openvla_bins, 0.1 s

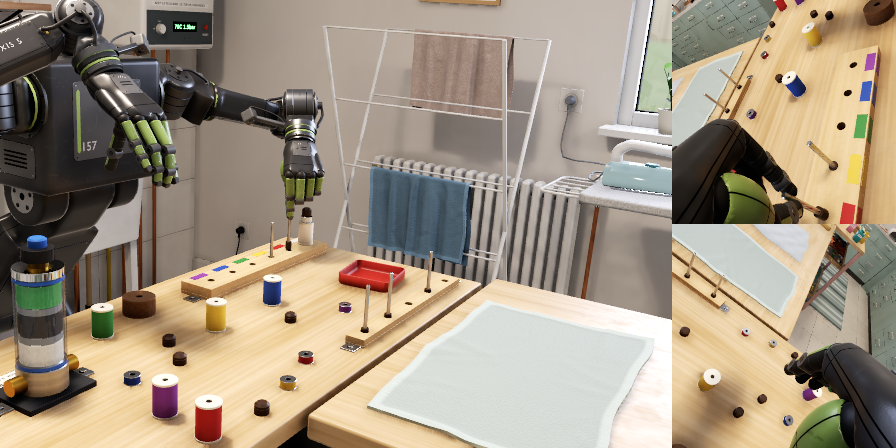R -280 -78 1110, -6 96 26, 85 19 -49, 96, tips 15 -12 123, 21 106 124, 4 106 125, -13 107 122, -28 104 102. L -87 -24 1494, -8 97 22, -16 -24 96, 0, tips 15 -36 124, 16 -53 126, 7 -45 67, -10 -41 60, -21 -41 54. Base. Camera 476, 6 -96 -26

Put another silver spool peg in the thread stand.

128 128 128 128 128 128 255 128 128 128 128 128 128 128 128 128 128 128 128 128 128 128 128 129 128 128 128 128 0 128 128 128 128 128 128 128 128 128 128 128 128 128 128 128 128 128 128
